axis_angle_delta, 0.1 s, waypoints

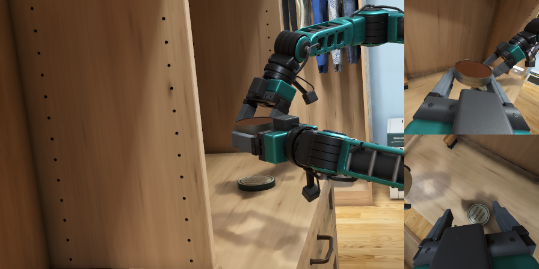R 586 55 114, 41 41 -82, 71 -71 0, 94. L 545 204 147, 71 -71 0, -71 -71 0, 74. Camera 290 1395 416, 28 -94 -21, -96 -27 -10

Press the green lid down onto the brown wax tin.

right position: 0.4 -1.4 -3.6; rotation: -0.72 0.69 0.01 1.2
left position: 0.0 0.0 0.0; gripper: 6.0
